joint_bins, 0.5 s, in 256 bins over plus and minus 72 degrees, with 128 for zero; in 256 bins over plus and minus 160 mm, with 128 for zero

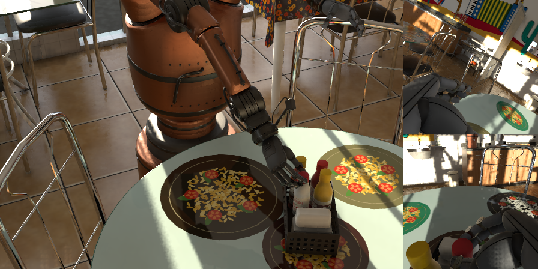R joints -10 91 -19 37 22 -4 39, 782 -9 925, 44 61 -66, 81 -58 1, 20, tips 13 22 104, 19 54 105, 4 55 106, -11 47 102. L joints 29 28 -11 145 -30 -76 70, 440 309 1090, 81 -52 -26, -53 -85 3, 81, tips 13 10 103, 18 -89 104, 3 -89 105, -11 -90 102. Torso joints 217. Camera 1649 -611 1813, -75 30 -59, 39 92 -2

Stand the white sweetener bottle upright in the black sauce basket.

132 148 110 99 138 138 136 18 128 128 128 128 128 128 128 128 128 128 128 128 128 128 128 128 128 128 128 255 128 128 128 128 128 128 128 128 128 128 128 128 128
